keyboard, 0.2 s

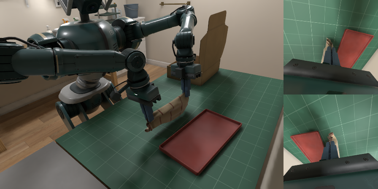R 2 376 507, 19 98 1, -68 13 72, 3. L 157 375 653, 5 99 -15, 68 -15 -72, 2. Base. Camera 468, -3 49 87, 100 6 0

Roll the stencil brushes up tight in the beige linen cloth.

R> a27 f13 w22 k2 l1 x3 L> a26 f14 w23 k2 l1 x2
